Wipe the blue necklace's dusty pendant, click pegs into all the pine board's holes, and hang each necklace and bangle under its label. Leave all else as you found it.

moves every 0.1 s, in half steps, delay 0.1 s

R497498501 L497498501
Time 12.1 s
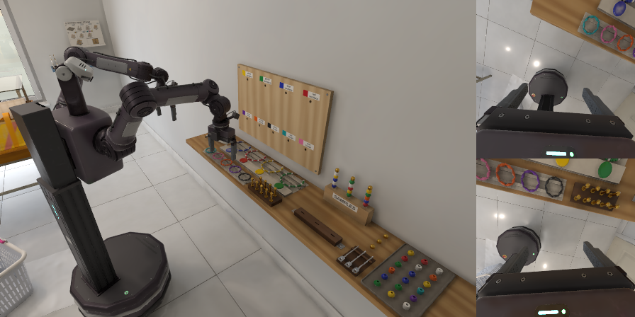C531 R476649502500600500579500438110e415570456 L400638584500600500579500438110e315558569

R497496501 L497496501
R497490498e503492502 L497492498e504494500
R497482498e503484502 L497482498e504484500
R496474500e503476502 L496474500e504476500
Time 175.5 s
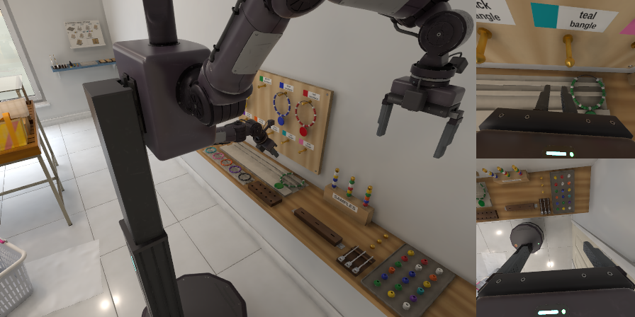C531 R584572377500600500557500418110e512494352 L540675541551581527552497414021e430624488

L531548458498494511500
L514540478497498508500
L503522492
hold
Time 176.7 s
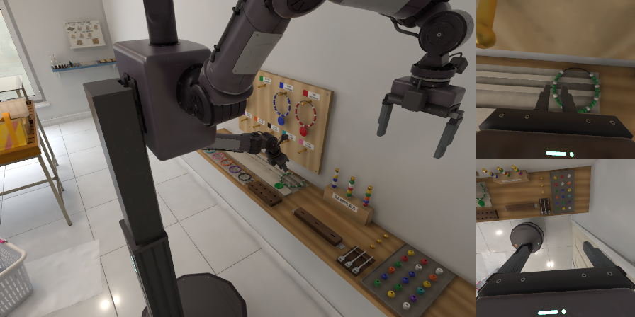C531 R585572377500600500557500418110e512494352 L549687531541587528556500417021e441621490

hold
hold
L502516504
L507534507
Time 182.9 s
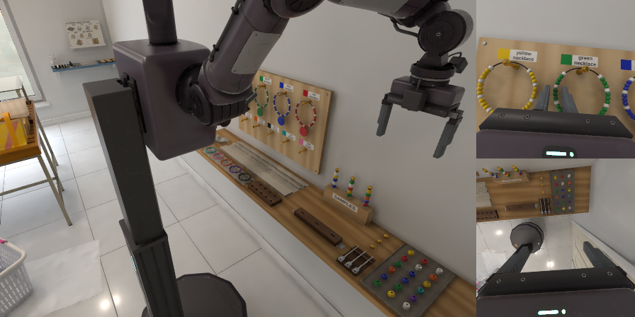C531 R584572377500600500557500418110e512494352 L515611597574457551557500418027e417623500

hold
hold
hold
hold
hold
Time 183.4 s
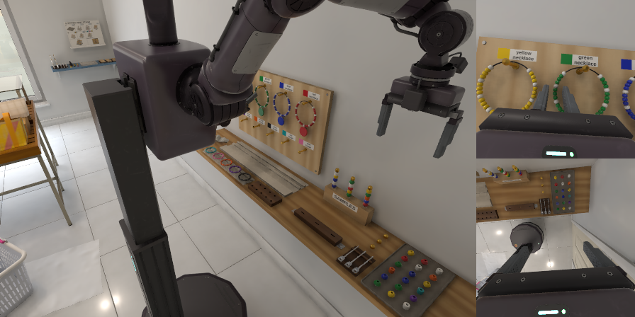C531 R584572377500600500557500418110e512494352 L515611597575457551557500418027e417623500

hold
L496498500
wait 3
L471498482
L441504466498498503500
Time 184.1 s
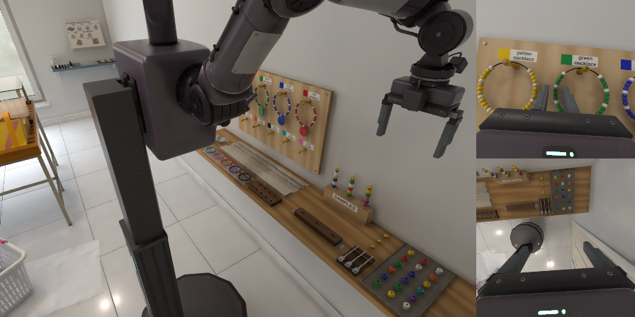C531 R584572377500600500557500418110e512494352 L514611596575457551557500418027e416623500

L422528470493486519500
L416550488485472535500
L426566509479466546500
L442576525471468550500
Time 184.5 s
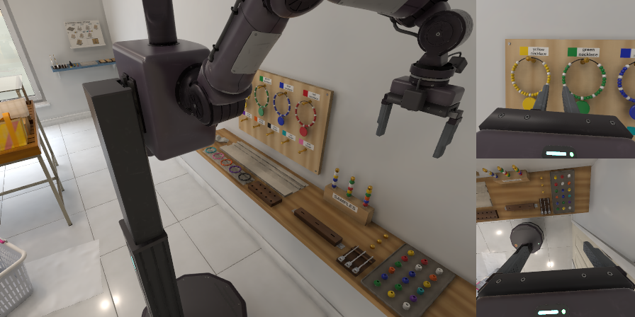C531 R584572377500600500557500418110e512494352 L497619592573477565568506426027e404623486

L449582532466470552500
L446582530463470552500
L442582525460474550500
L441580523456478548500
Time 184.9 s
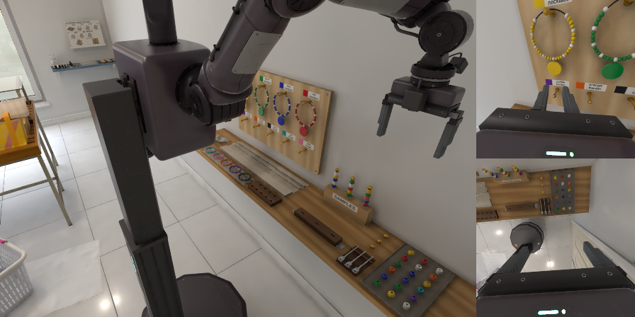C531 R585572377500600500557500418110e513494352 L486637598556522580578518440027e402623480

L439578519453484546500
L438576516451488545500e522504549
L439576514450492542500
L442574511448496538500
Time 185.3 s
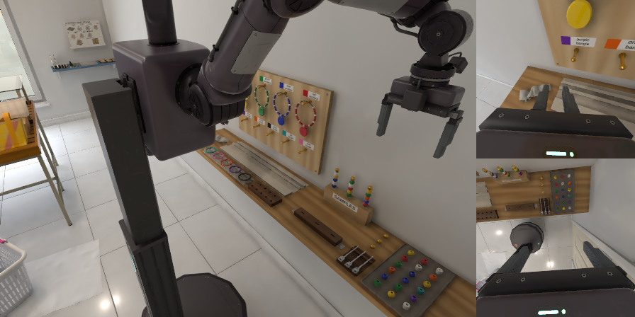C531 R584572377500600500557500418110e513494352 L473654602532565569577524441027e405623487

L440570510448500534500
L439568507449506529500
L440566505449512525500
L443564505451514522500
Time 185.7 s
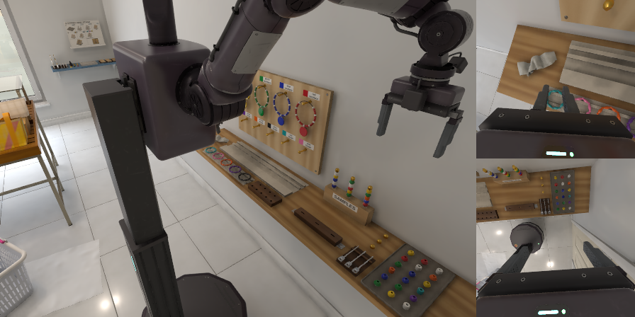C531 R584572377500600500557500418110e512494352 L460670604513592537570518431027e415623500

L444560503454518517500
L450556502458522514500
L466554502472514511500
L478546501486504510500
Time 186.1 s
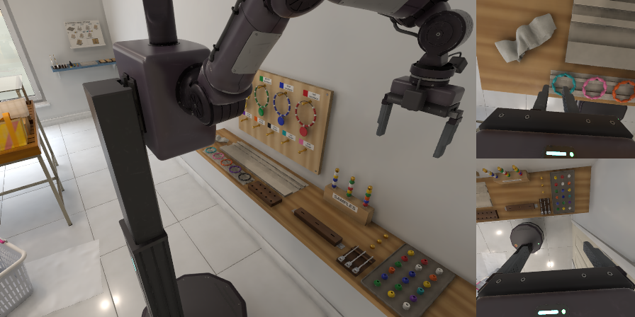C531 R584572377500600500557500418110e512494352 L449684605504600504558501418027e423618516

L488528497
L497506498499500502500
L499498497
L498498499
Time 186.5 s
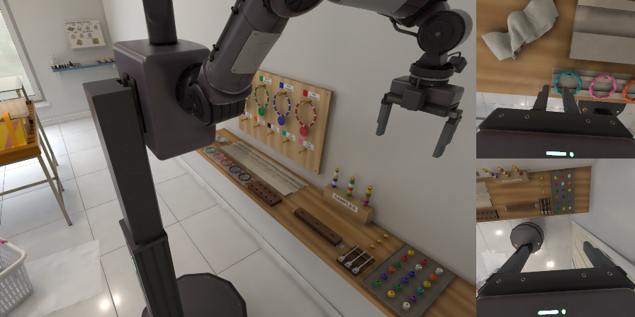C531 R584572377500600500557500418110e512494352 L448689605500600500557500418027e422615522

L498504499
L498518499
L500532500
L500536500500502500500
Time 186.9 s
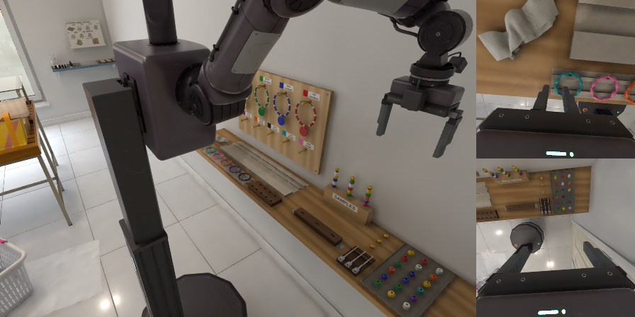C531 R584572377500600500557500418110e512494352 L448692605500600500557500418027e422615523

L500532500
L500520500
hold
hold
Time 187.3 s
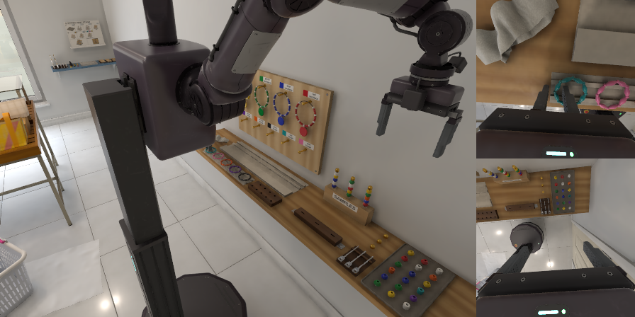C531 R584572378500600500557500418110e512494352 L448698606500600500556500417027e422613525

L498498496500500500474
hold
L498498499
hold
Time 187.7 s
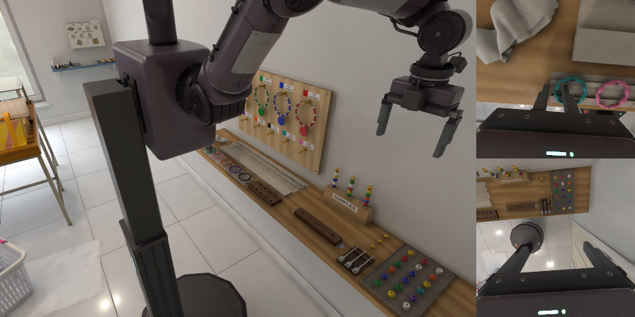C531 R584572377500600500557500418110e512494352 L448698605500600500556500417020e422613525

hold
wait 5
L499498497
L502498497
hold
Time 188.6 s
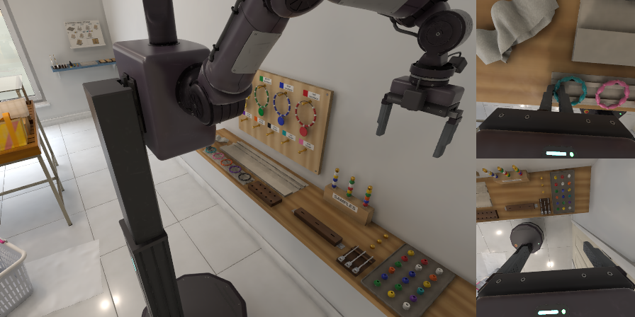C531 R584572377500600500557500418110e512494352 L448698605500600500556500417011e422613525

hold
hold
L500470500502500497500
L505442496506500494500
L528432482517496492500
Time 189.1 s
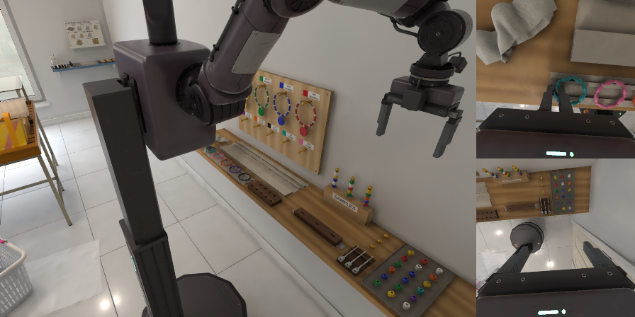C531 R584572378500600500557500418110e512494352 L448695606501600500556500417011e422614524

L554436465528492489500
L579452448532490487500
L594468436531492484500
L601478431530492478500
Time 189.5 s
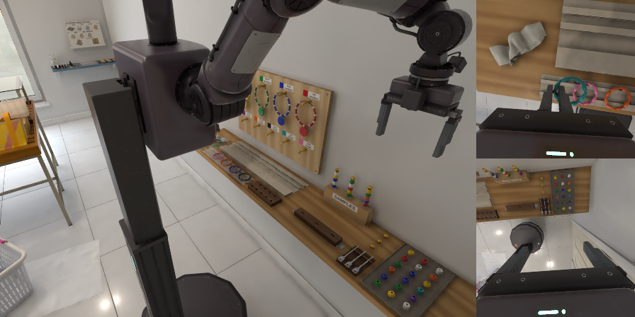C531 R584572377500600500557500418110e512494352 L459682599508598519561510421011e420622507

L601480431531494472500e460510431
L600478433532498468500
L599476432530500462500
L598472429532502456500
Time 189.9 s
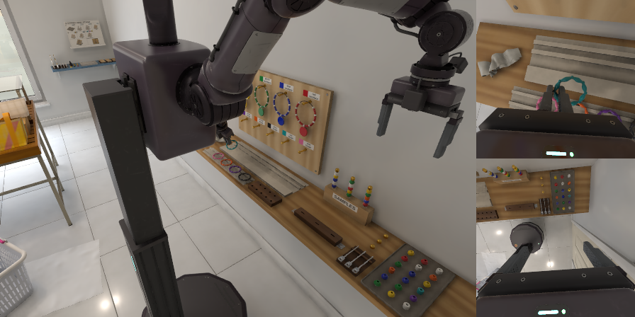C531 R584572377500600500557500418110e512494352 L482677584525588542567516427011e411624491

L597470426532504452500
L597468426532508452500
L597464426533512450500
L595464422534516448500
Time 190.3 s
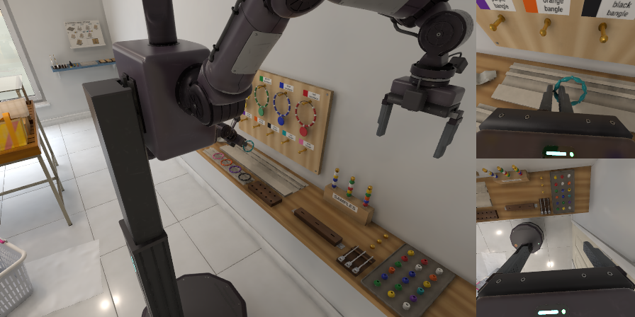C531 R584572377500600500557500418110e512494352 L504671567553562559569509428011e406623479

L591462422533518447500
L590460426530520448500
L587464439527520453500
L571476469517514468500
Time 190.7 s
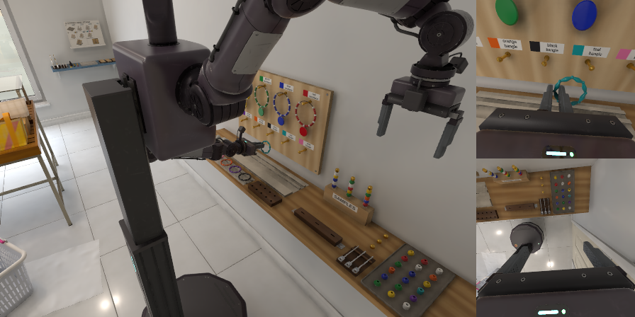C531 R584572377500600500557500418110e513494352 L525663550577521560561502421011e409623474

L552486497509506485500
L525494506
hold
hold
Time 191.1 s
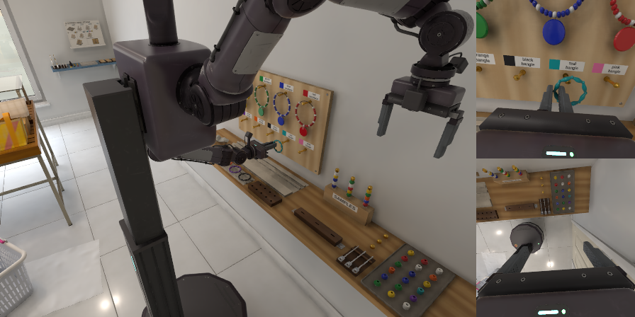C531 R585572377500600500557500418110e512494352 L538660547582504556556500417011e417624478

hold
hold
hold
L498500503
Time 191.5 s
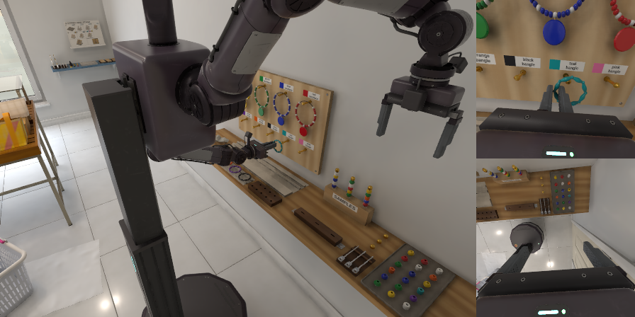C531 R584572377500600500557500418110e512494352 L537660546582504556556500417011e417624477

L497500505
hold
hold
hold
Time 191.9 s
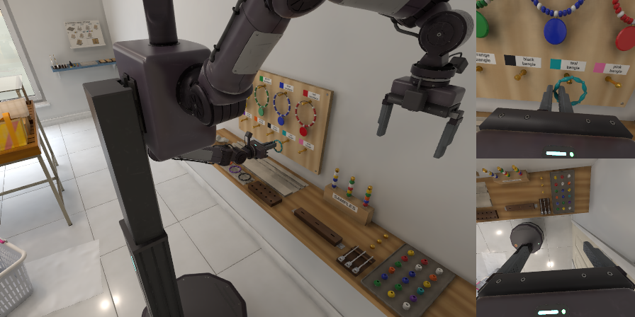C531 R585572377500600500557500418110e512494352 L537660547582504556556500417011e417625478

hold
L513500510
L529498522
L537498528
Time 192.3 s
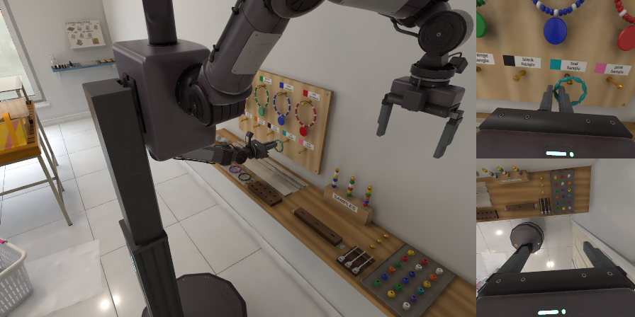C531 R584572377500600500557500418110e512494352 L539660549582504557557501418011e418625479

L535502527
L526510519
L513518510498500499515
L502512504
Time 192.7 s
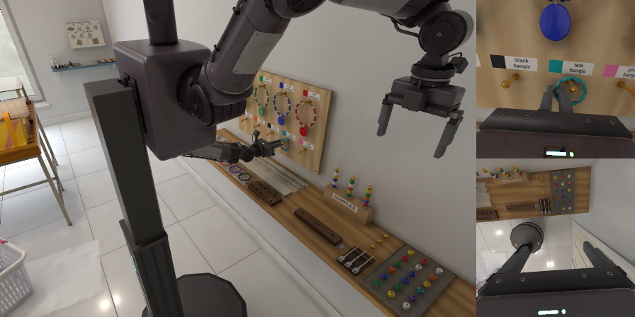C531 R585572377500600500557500418110e512494352 L547662554582504556557500417011e426625484

hold
hold
hold
hold
